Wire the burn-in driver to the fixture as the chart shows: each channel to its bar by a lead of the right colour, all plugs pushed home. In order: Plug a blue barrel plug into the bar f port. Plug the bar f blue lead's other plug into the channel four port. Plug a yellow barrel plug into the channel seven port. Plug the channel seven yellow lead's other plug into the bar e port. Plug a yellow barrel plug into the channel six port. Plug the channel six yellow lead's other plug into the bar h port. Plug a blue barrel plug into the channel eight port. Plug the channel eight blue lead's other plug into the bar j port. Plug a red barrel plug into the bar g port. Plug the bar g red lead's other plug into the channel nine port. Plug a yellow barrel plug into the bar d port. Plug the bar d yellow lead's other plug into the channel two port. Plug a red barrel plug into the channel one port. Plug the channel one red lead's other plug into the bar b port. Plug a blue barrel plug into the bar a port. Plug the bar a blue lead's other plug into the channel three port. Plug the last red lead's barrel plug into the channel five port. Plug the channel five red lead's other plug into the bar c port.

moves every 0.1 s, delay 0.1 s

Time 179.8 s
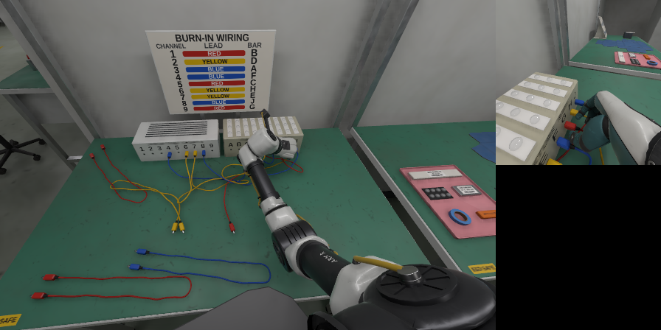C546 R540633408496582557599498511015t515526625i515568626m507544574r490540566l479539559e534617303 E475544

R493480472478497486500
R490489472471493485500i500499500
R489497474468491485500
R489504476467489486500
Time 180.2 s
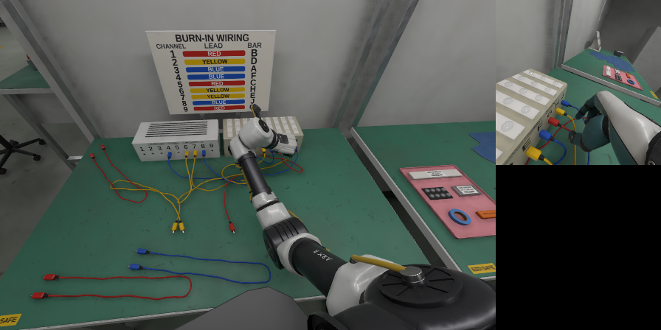C546 R538628397510595530597484519013t515527625i515567626m507543574r490540566l479539559e527614306 E475544

R489507477467487487500
R489509478467486489500
R489510479467485490500
R490510481468485492500
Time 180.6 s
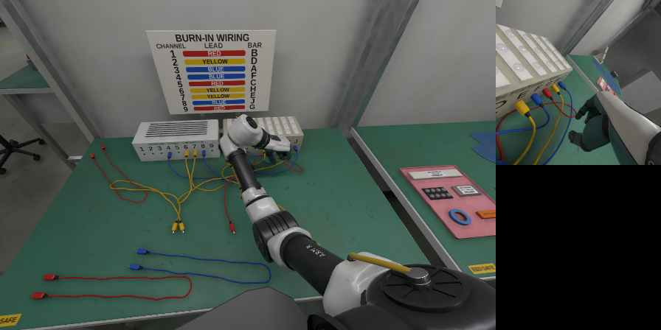C546 R535631387525596489588481543013t515527625i515567626m507543574r490540566l479539559e521611307 E475544

R491509483471486494500
R493506487475488496500
R495504492481490497500
R497502495487493499500
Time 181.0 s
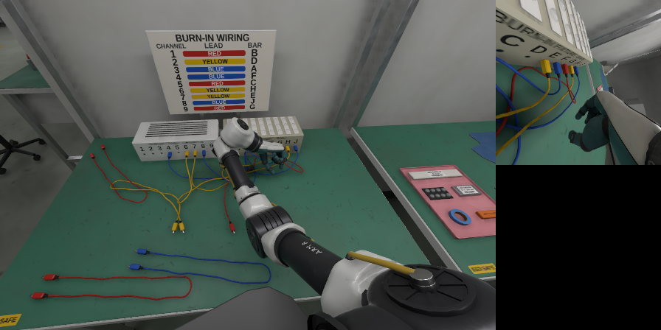C546 R532635380538584461577495563013t515527625i515567626m507543574r490540566l479539559e519608309 E475544

R498499497494496500500
hold
R500498499
hold
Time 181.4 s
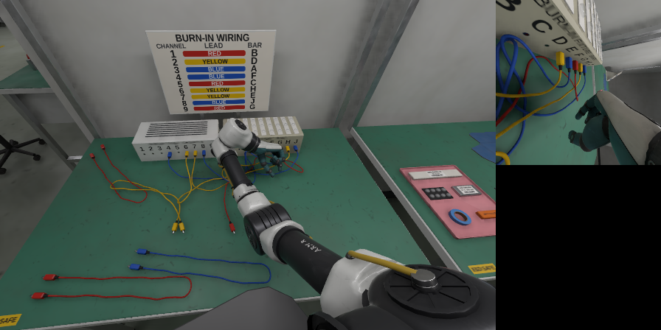C546 R532635379540580456574500567013t515527625i515567626m507543574r490540566l479539559e518608309 E475544

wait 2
B500502499
B500509495
B500519489
B499530484
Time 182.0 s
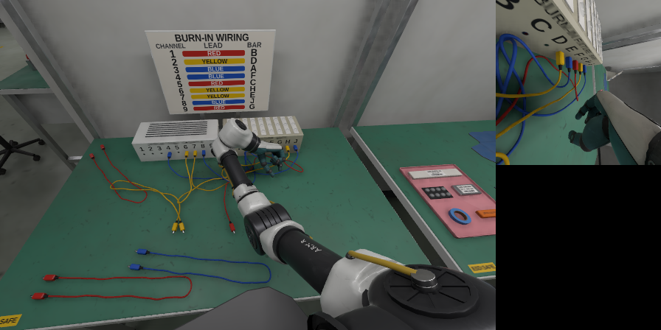C546 R531636379540580456574500567013t515527625i515567626m507543574r490540566l479539559e516608308 E475544

B499540479
B499548475
B500554471
B500559468
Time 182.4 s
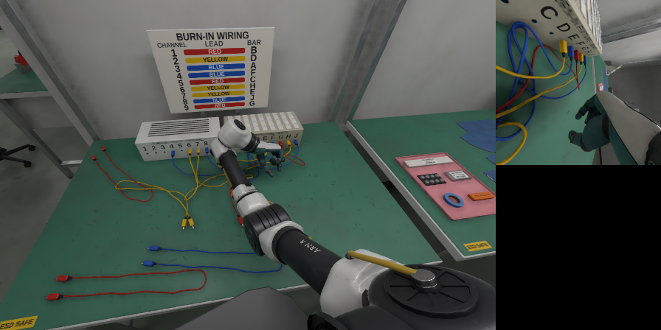C546 R531635379540580456574500567013t515527625i515567626m507543574r490540566l479539559e516608307 E475544

B500564465
B500567463
R499498498 B500568463
B500568463
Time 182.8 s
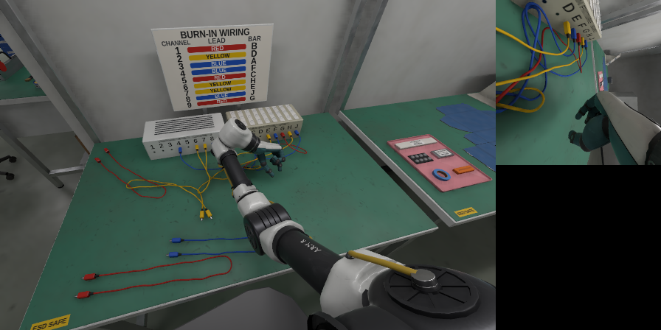C546 R531635379540580456574500567013t515527625i515567626m507543574r490540566l479539559e515608307 E475544

B500565465
B500561467
B500556469
B500549473
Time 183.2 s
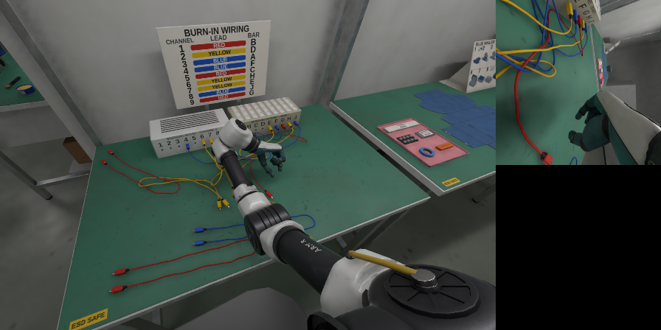C546 R532635380540580456574500567013t515527625i515567626m507543574r490540566l479539559e517608308 E475544

B500541478
B499532483
B499522488
B500512493
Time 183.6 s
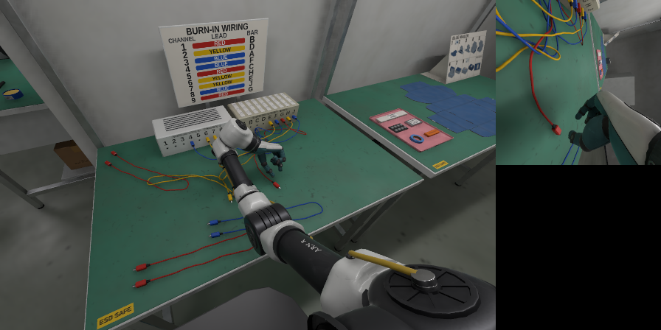C546 R533635380541580456574500567013t515527625i515567626m507543574r490540566l479539559e519608309 E475544

hold
hold
hold
hold
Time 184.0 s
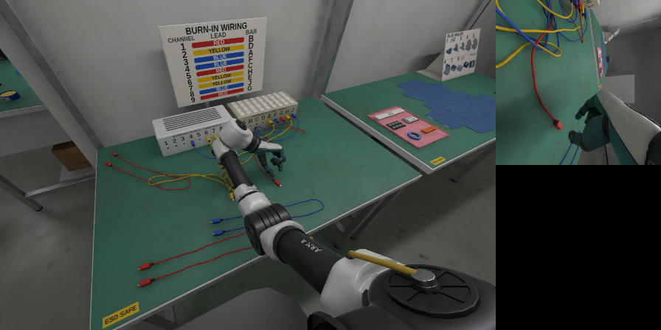C546 R532636379540580456574500567013t515527625i515567626m507543574r490540566l479539559e518608309 E475544

hold
hold
hold
hold
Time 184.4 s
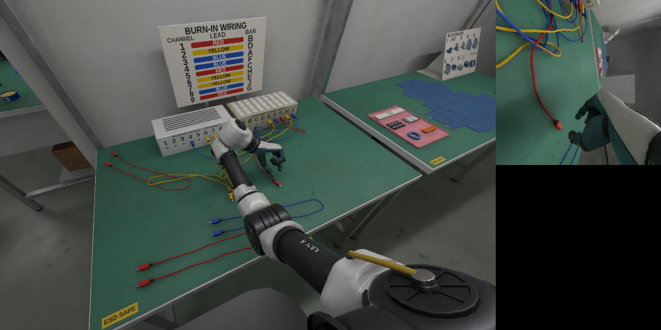C546 R532635379540580456574500567013t515527625i515567626m507543574r490540566l479539559e518608309 E475544

R500498499
hold
hold
hold
hold
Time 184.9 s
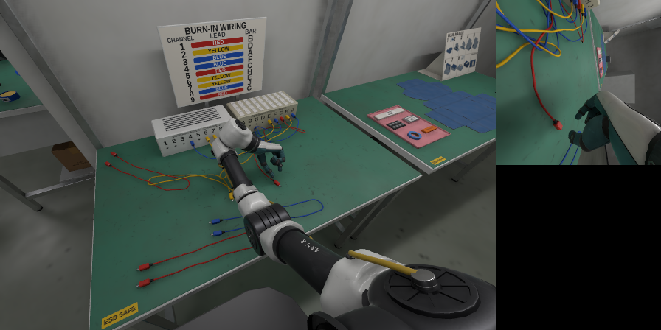C546 R532635379540580456574500567013t515527625i515567626m507543574r490540566l479539559e518608309 E475544

R501505496t500499500i500501500
R503511494500499500500
R504518493500498500500
R503519494500498500500
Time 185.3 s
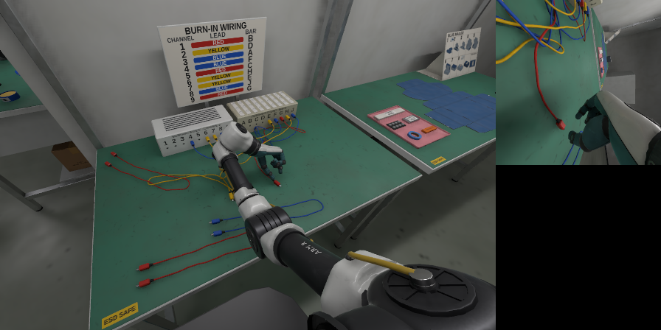C546 R533641378541580456573500569014t515526625i515568626m507543574r490540566l479539559e519610307 E475544

R502519495
R501515496
R500511497
R500507498
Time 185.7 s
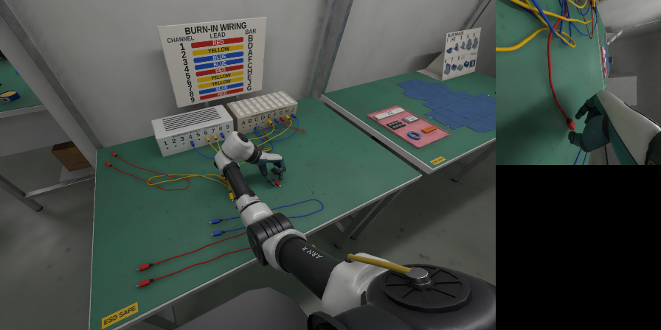C546 R534647377541580456572500569014t515526625i515568626m507543574r490540566l479539559e520612305 E475544

hold
hold
hold
Rt501505499i501496499
Rt501510498i501491498m500500499r500500498l500501499
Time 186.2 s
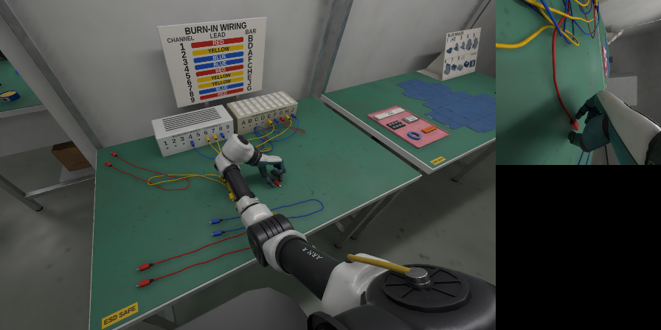C546 R534648377541580456572500569013t515527625i515567625m507543574r490540566l479539559e520612305 E475544

Rt501514496i501487496m500500497r500500497l500500497
Rt501513496i501488496l501500497
Rt501507498i501494498m500500497r500500497l501500497
Ri501494498m500500497r500500497
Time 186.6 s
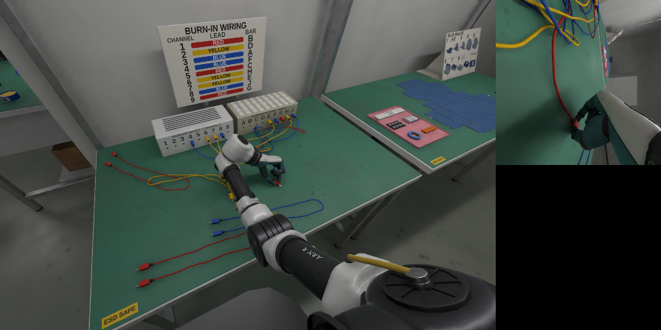C546 R534648377541580456572500569001t516535623i516559623m507544570r491540562l479539556e520612305 E475544

Rt501507498i501493498m500500497l500500498
Rt500509497i501492498m500500497r500500497l500500498
Rm500500497l500500498
Ri502491497m500500497r499501497l500501498
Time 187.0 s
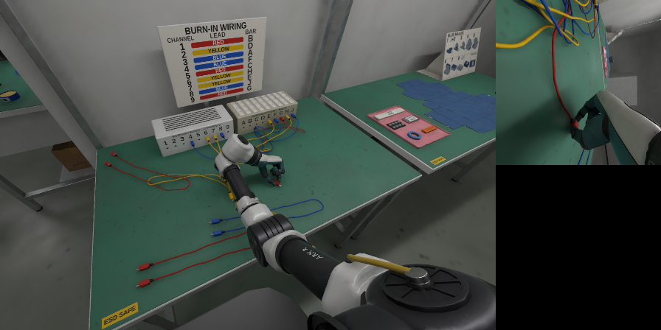C546 R534648377541580456572500569001t515536623i516559624m507544567r491540559l479539553e520612305 E475544

Rt501509497m500500497
Rl500501499
Ri501491497m500501498r500501499l500501499
hold
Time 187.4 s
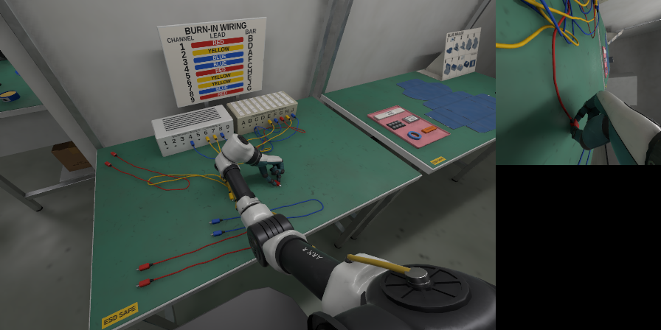C546 R534648377541580456572500569001t515536623i517559624m507544564r490541557l479541552e520612305 E475544

hold
R499491499501500499500t502516494i502484494r500502499l500501500
R499482499502500499500t503520493i503481493
R499470500502498501500i503481492
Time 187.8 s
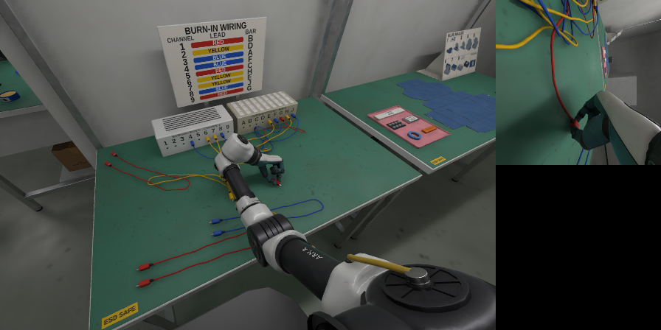C546 R533645377542580457572499569000t515536623i516558624m507545563r490543556l478542551e520612305 E475544

R500463501501495504500t503520492i504480492
R500460505497487509500t503520492i504479491
R500464508493479514500
R499472511491472516500
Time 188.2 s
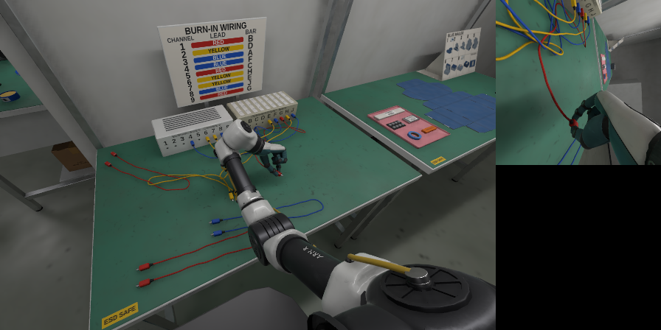C546 R533631379539583461560509579000t514537623i524557624m507545563r490543556l478542551e522612306 E475544

R499480512490469516500t506520492i496480490
R498488512490468514500
R497491513491467512500t509519492i496479490
R497495513492467511500
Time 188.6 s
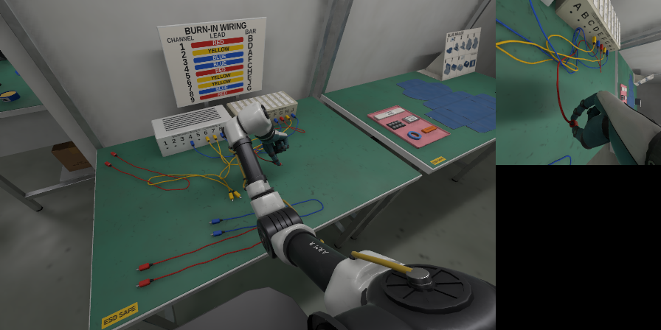C546 R533626384539586466518529594000t513538622i523557624m507545563r490543556l478542551e527611309 E475544

R497496512493467510500
R497497512495466509500t509521491i502480491
R497498511496466509500
R498498511497465508500t502521491
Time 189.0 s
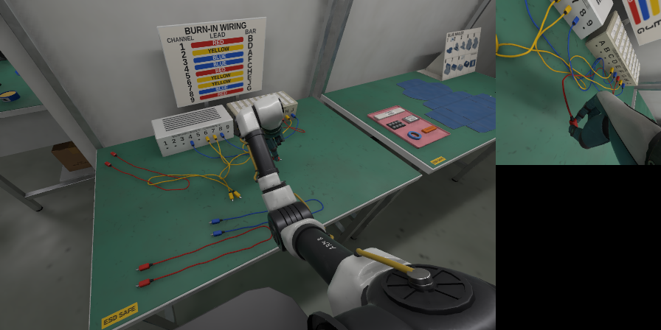C546 R531626390541588477471536589000t521536623i516558624m507545563r490543556l478542551e534609313 E475544

R499499511497465507500
R499499510499465507500t499521492
R499499509499466508500
R499499507500468508500
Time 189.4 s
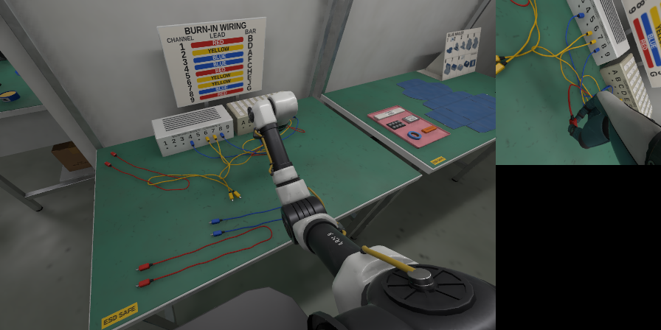C546 R531626395540592494431534564000t521536623i516558624m507545563r490543556l478542551e542607315 E475544

R500499507501471507500t499521491
R500499505500478506500
R500498503499484505500t498521491
R500498501499491504500
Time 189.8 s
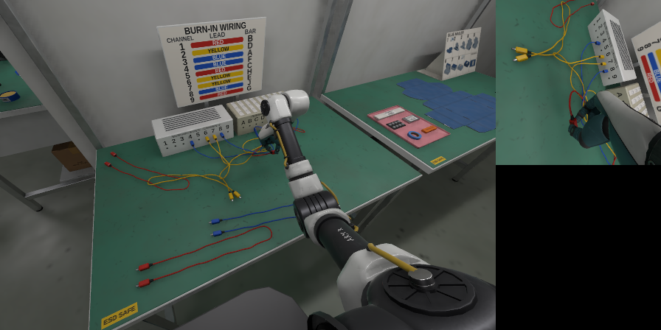C546 R530627398532595505411528537000t520537623i516558624m507545563r490543556l478542551e548604318 E475544

hold
hold
hold
Rt499520492i504479491 B503498504
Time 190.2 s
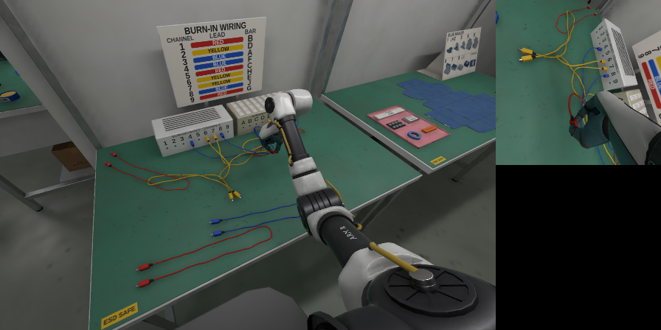C546 R531627398530595506410526534000t518537623i516559624m507545563r490543556l478542551e549604318 E475544

B511493514
B523487527
B532482538
B537480544
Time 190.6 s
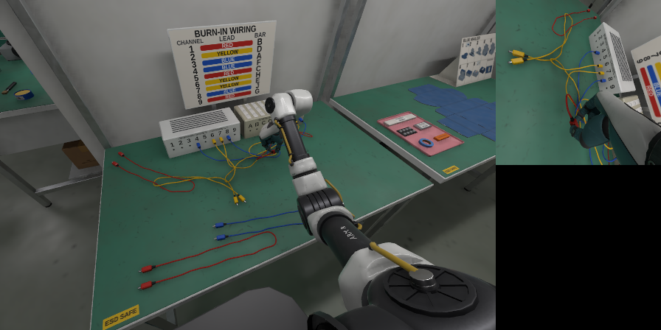C546 R531626400530595506410526535000t516537623i516559624m507545563r490543556l478542551e549604321 E475544

B535480542
B529483535
B517490522
hold
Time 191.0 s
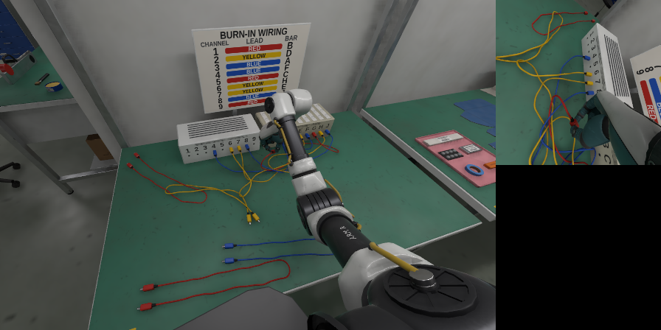C547 R530627397530595505410527534000t515537623i516559624m507545563r490543556l478542551e549604315 E475544

hold
hold
hold
hold
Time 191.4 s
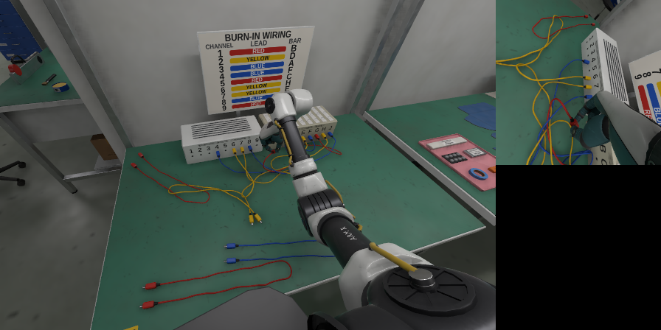C546 R531626399530595506410526535000t515537623i516559624m507545563r490543556l478542551e550604319 E475544

hold
hold
hold
hold
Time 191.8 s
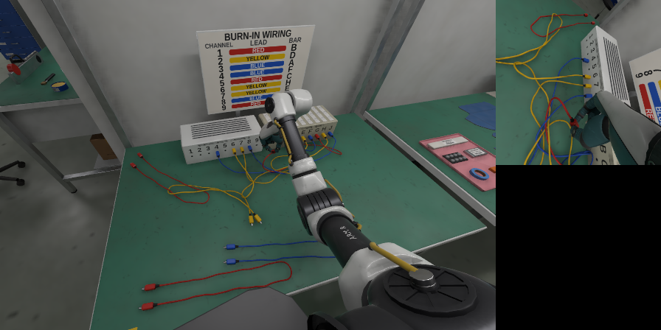C546 R531627398530595506410526534000t515537623i516559624m507545563r490543556l478542551e549604318 E475544

hold
hold
R499498499501494501500
R498497498503488503500
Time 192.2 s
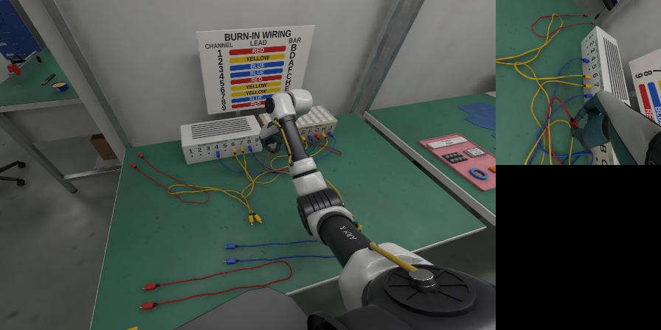C546 R530627398529595508408525530000t515537623i516559624m507545563r490543556l478542551e550604318 E475544

R496496498506481504500
R494496498508477505500
R491496499511472506500
R490496501513470507500
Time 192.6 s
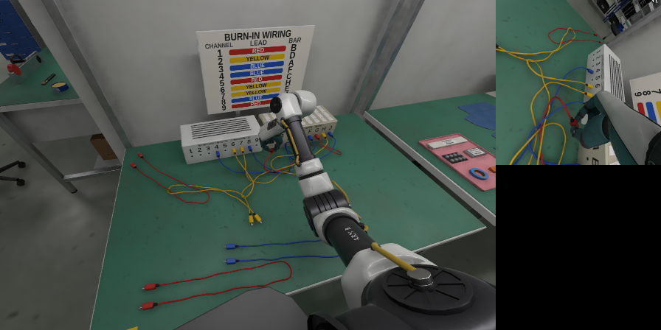C546 R528626399519595524402518506000t515537623i516559624m507545563r490543556l478542551e555604317 E475544

R488497502516470509500
R488500504518472510500
R487509509519478511500
R487518514518484512500
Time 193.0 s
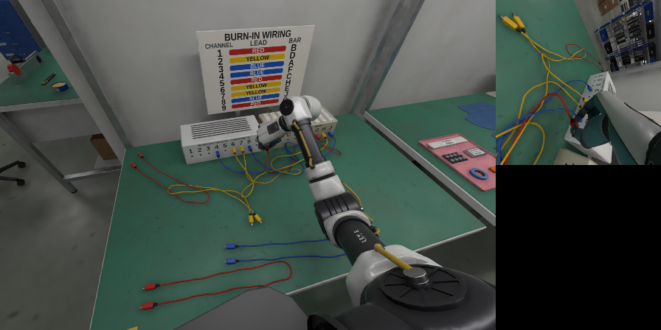C546 R521628403491586550405507470000t515537623i516559624m507545563r490543556l478542551e561605315 E475544

R489524518512494511500
R492524518507501508500
R494519513503505505500
R496512508501505502500
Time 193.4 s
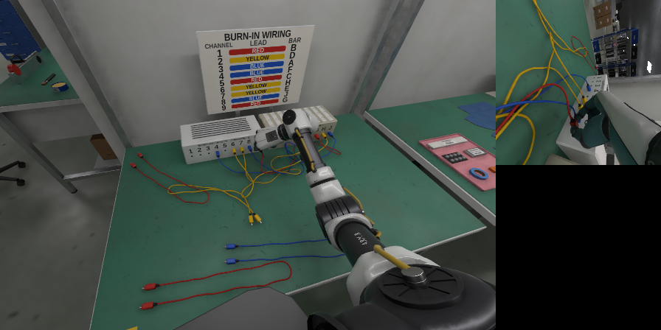C546 R518636409482580557405501470000t515537623i516559624m507545563r490543556l478542551e560606314 E475544

R498505502
hold
hold
hold
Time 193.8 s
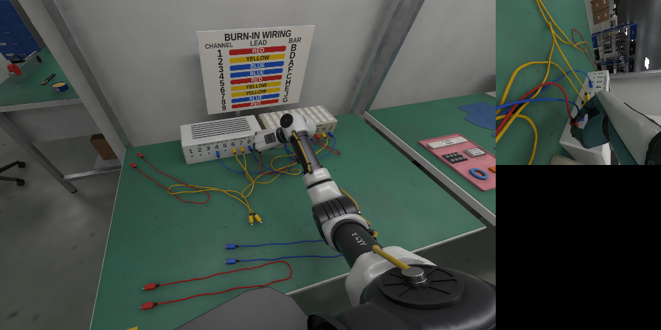C546 R518638410483580558404500472000t515537623i516559624m507545563r490543556l478542551e559607314 E475544

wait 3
R499498502500499500500
R499497504
R498497505500499501500
R498497504
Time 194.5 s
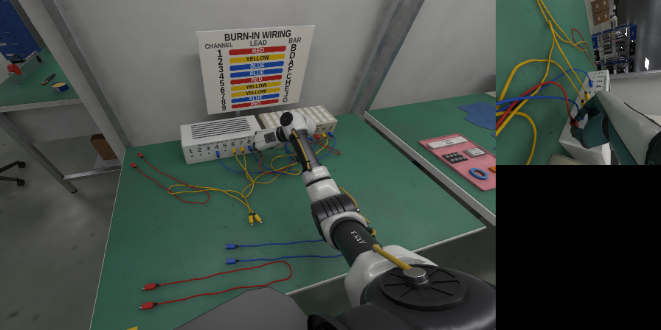C546 R518638412482580557404500471000t515537623i516559624m507545563r490543556l478542551e558605316 E475544

R498498503
R499498502
R499498502
R499498502
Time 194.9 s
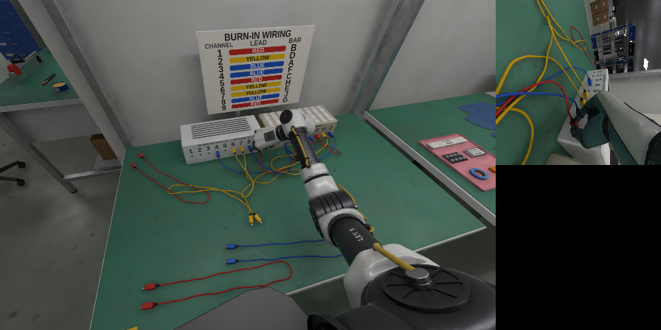C546 R517638414482580557404499471000t515537623i516559624m507545563r490543556l478542551e556604317 E475544

R499498502
R499498502t504520492i504478490
hold
R499498501
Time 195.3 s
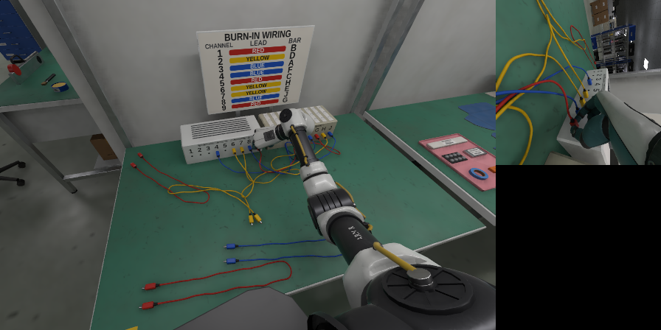C546 R517638414482580557404499471000t516537623i516558624m507545563r490543556l478542551e556603318 E475544

hold
hold
R500499502501497499500t504527487i506472485
R500499503501494499500t504529486i506470484
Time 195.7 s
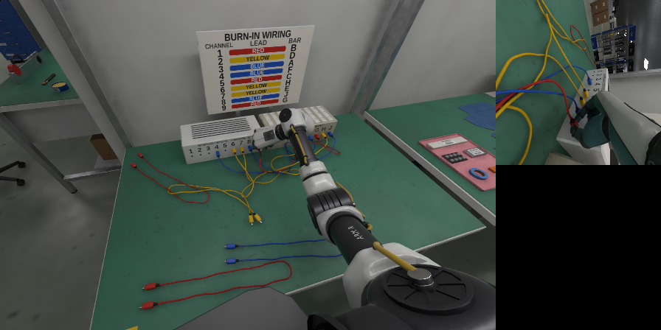C546 R517638415481580557405500469000t516537623i516558624m507545563r490543556l478542551e555603319 E475544

R500499504500493500500t504530485
R499498505500494500500
R498498505
R497498506501498500500
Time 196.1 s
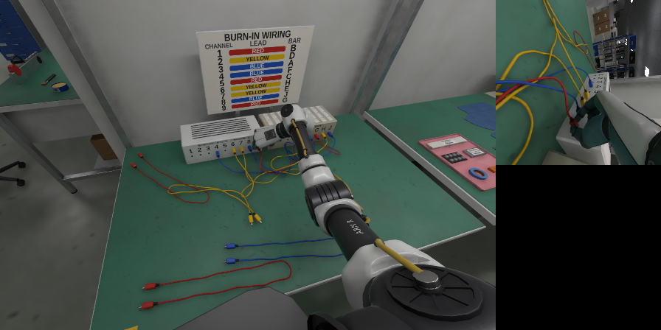C546 R517638416477580555408500462000t517537623i517558624m507545563r490543556l478542551e553599323 E475544

R498499506
R498499506t503529486i506469483
hold
hold
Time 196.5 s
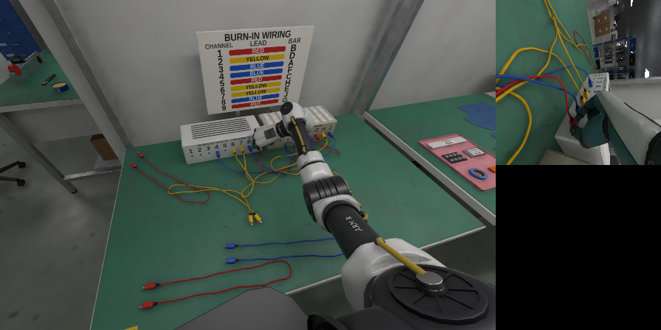C546 R517638417476580555408500461000t517537623i516558624m507545563r490543556l478542551e552597324 E475544

R499499502501503500500
R499499499501507500500
R499499498500508500500
R500499497500507500500
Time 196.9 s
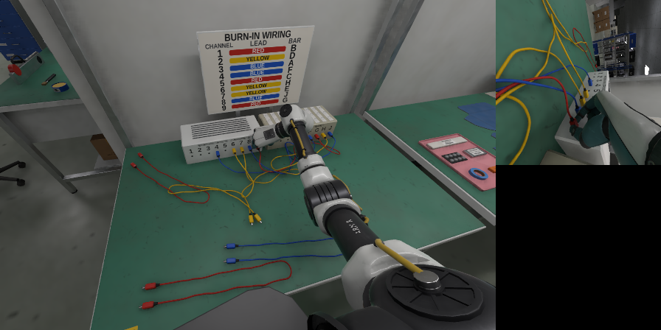C546 R517638416480580557406500467000t517537623i516558624m507545563r490543556l478542551e554601321 E475544

hold
hold
R500498498500501500500
hold
